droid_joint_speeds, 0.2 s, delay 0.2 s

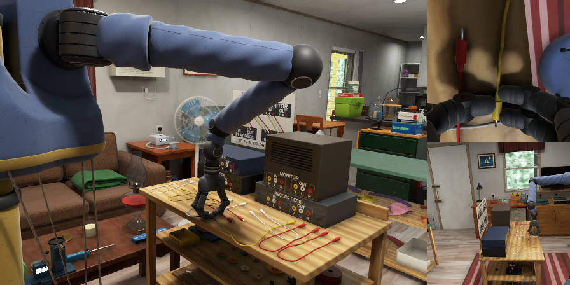R joints 86 49 -122 120 -60 -20 0, 549 -280 805, 0 0 -100, -92 39 0, 2, tips 0 -15 158, 15 8 160, -15 12 159. Torso joints 812. Base. Camera -414 -1041 1319, 77 61 -18, 62 -78 3

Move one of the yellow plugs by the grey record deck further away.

[0.00, 0.00, 0.00, 0.00, 0.00, 0.00, 0.00, 0.90, 0.000, -0.060, 0.020, 0.000, 0.076, 0.015, 0.000, 0.060, 0.015, 0.000, 0.000, 0.000, 0.00]
